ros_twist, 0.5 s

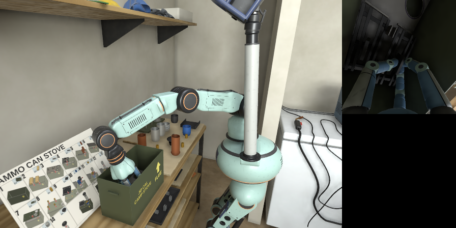R 323 518 98, -29 -21 -93, -96 4 29, 0, tips 0 -10 144, 6 5 146, -3 6 146. Base. Camera -66 1107 659, 35 -87 -34, -93 -37 0

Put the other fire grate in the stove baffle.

twist: {linear: {x: -0.001, y: -0.001, z: -0.013}, angular: {x: -0.03, y: -0.14, z: 0.00}}
gripper: {position: 0.035}
thumb: {thumb_x: 0.000, thumb_y: 0.000, thumb_z: 0.000}
index: {index_x: 0.000, index_y: 0.000, index_z: 0.000}
middle: {middle_x: 0.000, middle_y: 0.000, middle_z: 0.000}
cmd_vel: {linear: {x: 0.000, y: 0.000}, angular: {z: 0.000}}
